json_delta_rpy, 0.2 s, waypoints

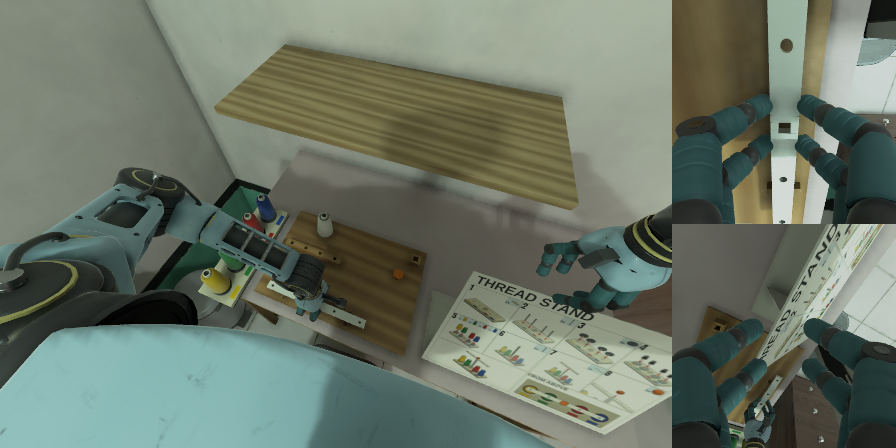R 360 -301 334, 0 -1 -100, -91 -41 0, 29, tips 19 -23 131, 19 23 131, -19 23 131, -19 -23 131. L 263 131 36, 0 -1 -100, -100 6 0, 16, tips 19 17 130, 19 -16 131, -19 -16 131, -19 16 131. Base. Head 18 58. Camera 119 20 729, 50 16 -85, 31 -95 0

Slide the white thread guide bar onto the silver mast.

{"right": {"position": {"x": -0.2, "y": 0.9, "z": 0.3}, "rotation": {"roll": 0.1, "pitch": 0.0, "yaw": 0.2}, "grip": 0.27, "thumb": {"thumb_x": 0.0, "thumb_y": 0.2, "thumb_z": -0.2}, "index": {"index_x": 0.0, "index_y": 0.4, "index_z": 0.1}, "middle": {"middle_x": 0.0, "middle_y": 0.0, "middle_z": -0.3}, "ring": {"ring_x": 0.0, "ring_y": 0.3, "ring_z": -0.3}}, "left": {"position": {"x": 22.7, "y": 59.9, "z": 80.0}, "rotation": {"roll": 0.0, "pitch": 0.0, "yaw": 20.8}, "grip": 0.01, "thumb": {"thumb_x": 0.0, "thumb_y": -13.7, "thumb_z": -5.5}, "index": {"index_x": 0.0, "index_y": 22.0, "index_z": -10.0}, "middle": {"middle_x": 0.0, "middle_y": 23.5, "middle_z": -11.2}, "ring": {"ring_x": 0.0, "ring_y": -23.6, "ring_z": -11.2}}, "head": {"pan": -0.2, "tilt": 0.0}}
